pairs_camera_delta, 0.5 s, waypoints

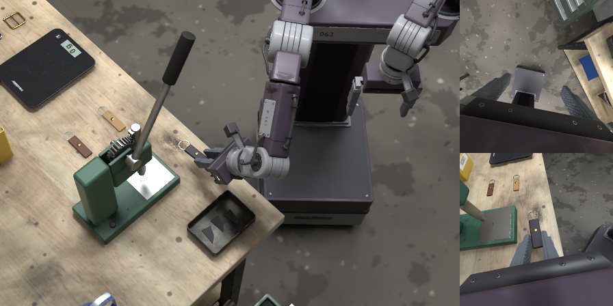R -60 13 1658, -54 -4 84, 65 -66 39, 23. L 329 -98 1549, -5 48 87, -100 -2 -4, 110. Camera 1528, 5 -48 -87

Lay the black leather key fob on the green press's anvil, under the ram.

R: position x=-45 y=+51 z=-19 rotation rx=+0.7 ry=-9.8 rz=-17.5 grip=-23 | L: position x=+0 y=+0 z=+0 rotation rx=+0.0 ry=-0.1 rz=+0.0
